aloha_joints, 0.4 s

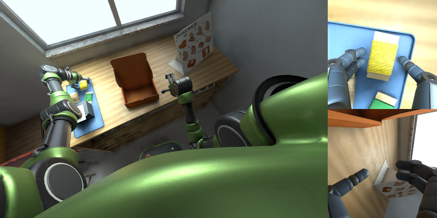R joints -5 -6 135 -1 -106 2, 534 -184 905, 89 5 -45, 45 3 89, 48, tips 0 -33 129, 12 32 131, -12 32 131. L joints 23 53 36 40 -81 70, 775 436 803, 29 12 -95, 24 -97 -5, 65, tips 0 42 145, 12 -41 147, -12 -40 147. Torso joints 518. Base. Camera 90 -16 1501, 39 -12 -91, -29 -96 0
[0.397, 0.923, 0.628, 0.701, -1.414, 1.225, 0.52, 0.000, 0.042, 0.145, 0.012, -0.041, 0.147, -0.012, -0.040, 0.147, -0.094, -0.109, 2.363, -0.016, -1.847, 0.026, 0.38, 0.000, -0.033, 0.129, 0.012, 0.032, 0.131, -0.012, 0.032, 0.131, 0.518, 0.000, 0.000, 0.000]

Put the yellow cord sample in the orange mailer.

[0.396, 0.928, 0.609, 0.700, -1.404, 1.218, 0.45, 0.000, 0.037, 0.145, 0.012, -0.036, 0.147, -0.012, -0.036, 0.147, -0.095, -0.108, 2.360, -0.016, -1.847, 0.027, 0.38, 0.000, -0.033, 0.129, 0.012, 0.032, 0.131, -0.012, 0.032, 0.131, 0.518, 0.000, 0.000, 0.000]
